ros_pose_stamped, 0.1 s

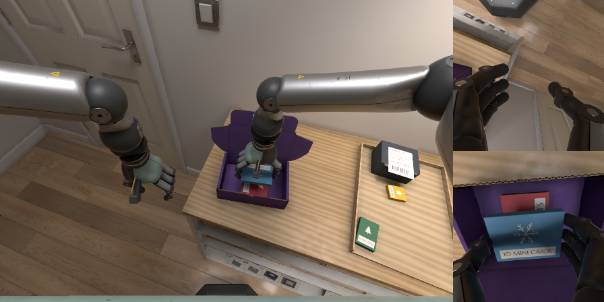R 510 -96 890, -1 1 -100, 17 98 1, 94, tips 0 -59 145, 23 53 147, 0 53 147, -23 53 147. L 415 203 955, 0 -1 -100, 0 100 -1, 56, tips 0 38 145, 23 -36 147, 0 -36 147, -23 -36 147. Base. Head 0 53. Camera 130 3 1508, 60 0 -80, 0 -100 0
right_pose: {position: {x: 0.5099, y: -0.0963, z: 0.8900}, orientation: {x: -0.088, y: -0.996, z: -0.005, w: 0.005}}
right_gripper: {position: 0.0945}
right_thumb: {thumb_x: 0.0000, thumb_y: -0.0594, thumb_z: 0.1450}
right_index: {index_x: 0.0230, index_y: 0.0529, index_z: 0.1469}
right_middle: {middle_x: 0.0000, middle_y: 0.0527, middle_z: 0.1469}
right_ring: {ring_x: -0.0230, ring_y: 0.0528, ring_z: 0.1467}
left_pose: {position: {x: 0.4152, y: 0.2026, z: 0.9552}, orientation: {x: 0.002, y: -1.000, z: 0.005, w: 0.002}}
left_gripper: {position: 0.0556}
left_thumb: {thumb_x: 0.0000, thumb_y: 0.0375, thumb_z: 0.1449}
left_index: {index_x: 0.0230, index_y: -0.0356, index_z: 0.1468}
left_middle: {middle_x: 0.0000, middle_y: -0.0358, middle_z: 0.1466}
left_ring: {ring_x: -0.0230, ring_y: -0.0359, ring_z: 0.1465}
base: {forward: 0.0000, left: 0.0000, turn_left: 0.000}
head: {pan: 0.000, tilt: 0.920}

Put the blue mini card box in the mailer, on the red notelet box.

right_pose: {position: {x: 0.5140, y: -0.0957, z: 0.8582}, orientation: {x: -0.088, y: -0.996, z: -0.006, w: 0.003}}
right_gripper: {position: 0.0799}
right_thumb: {thumb_x: 0.0000, thumb_y: -0.0457, thumb_z: 0.1460}
right_index: {index_x: 0.0230, index_y: 0.0458, index_z: 0.1475}
right_middle: {middle_x: 0.0000, middle_y: 0.0446, middle_z: 0.1475}
right_ring: {ring_x: -0.0230, ring_y: 0.0456, ring_z: 0.1472}
left_pose: {position: {x: 0.4151, y: 0.2014, z: 0.9552}, orientation: {x: 0.002, y: -1.000, z: 0.004, w: 0.002}}
left_gripper: {position: 0.0559}
left_thumb: {thumb_x: 0.0000, thumb_y: 0.0372, thumb_z: 0.1449}
left_index: {index_x: 0.0230, index_y: -0.0360, index_z: 0.1469}
left_middle: {middle_x: 0.0000, middle_y: -0.0353, middle_z: 0.1468}
left_ring: {ring_x: -0.0230, ring_y: -0.0353, ring_z: 0.1466}
base: {forward: 0.0001, left: 0.0001, turn_left: 0.000}
head: {pan: 0.003, tilt: 0.920}
